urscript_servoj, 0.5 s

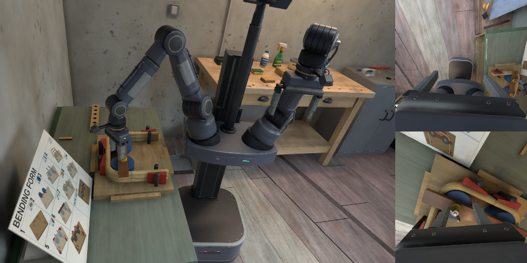R joints 34 14 -30 110 -4 41 -10, 227 -531 878, -1 1 -100, -76 -65 0, 57. L joints -41 35 -3 41 -15 115 33, 446 21 1259, 0 0 -100, 0 -100 0, 110. Torso joints 496. Base. Camera 1125 -388 1601, -83 16 -54, 9 98 16
servoj([0.5977, 0.2404, -0.5226, 1.9184, -0.0657, 0.7089, -0.1794]) # right
rq_move(124) # right
servoj([-0.7127, 0.6167, -0.0528, 0.7219, -0.2684, 2.0108, 0.5770]) # left
rq_move(0) # left
set_torso([0.496])
set_base([0.000, 0.000, 0.0000])

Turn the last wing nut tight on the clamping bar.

servoj([0.7022, 0.2119, -0.5347, 1.9371, -0.0237, 0.6954, -0.3255]) # right
servoj([-0.7134, 0.6137, -0.0527, 0.7255, -0.2684, 2.0102, 0.5778]) # left
set_base([0.000, 0.000, -0.0001])
